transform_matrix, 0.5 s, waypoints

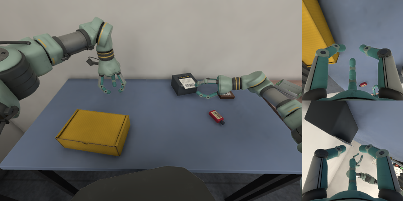R 609 -367 92, 48 79 -37, -86 51 -3, 39, tips 0 -28 147, 24 14 146, -24 14 146. L 621 50 138, 0 -1 -100, 100 -2 0, 41, tips 0 28 146, 25 -14 147, -25 -14 146. Base. Camera 108 -19 524, 71 -14 -69, -19 -98 0
right matrix: -0.165 -0.859 0.485 0.609 -0.330 0.512 0.794 -0.367 -0.930 -0.029 -0.368 0.092; gripper: 0.039; thumb: 0.000 -0.028 0.147; index: 0.024 0.014 0.146; middle: -0.024 0.014 0.146
left matrix: 0.015 1.000 0.004 0.621 1.000 -0.015 -0.009 0.050 -0.009 0.005 -1.000 0.138; gripper: 0.041; thumb: 0.000 0.028 0.146; index: 0.025 -0.014 0.147; middle: -0.025 -0.014 0.146
base: 0.000 0.000 0.000

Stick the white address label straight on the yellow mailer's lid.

right matrix: -0.165 -0.859 0.484 0.638 -0.329 0.511 0.794 -0.355 -0.930 -0.029 -0.367 0.091
left matrix: 0.015 1.000 0.004 0.622 1.000 -0.015 -0.011 0.050 -0.010 0.004 -1.000 0.138; gripper: 0.042; thumb: 0.000 0.029 0.146; middle: -0.024 -0.015 0.146
